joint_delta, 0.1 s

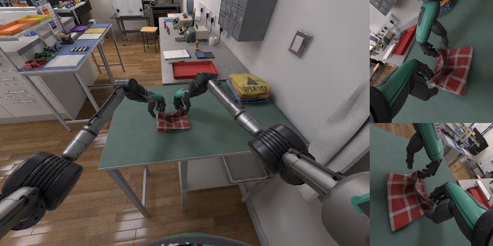R joints 53 9 -32 53 47 -63 -29, 638 -78 938, 0 -1 -100, 71 71 -1, 27, tips 15 25 124, 21 68 126, 4 67 126, -13 67 122, -28 66 109. L joints 51 9 -36 58 46 -63 -24, 624 41 944, 0 0 -100, -70 72 0, 28, tips 15 -25 124, 21 -68 125, 4 -67 125, -13 -67 122, -28 -68 109. Torso joints 364. Base. Head -8 45. Camera 92 -11 1423, 68 -10 -73, -14 -99 0

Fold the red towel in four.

R506504506503503497501498t500499500i500501500m500501500r500502500l500505500 L503507510504512501490499t500501500i500499500m500498500r500498500l501496500 B500500500
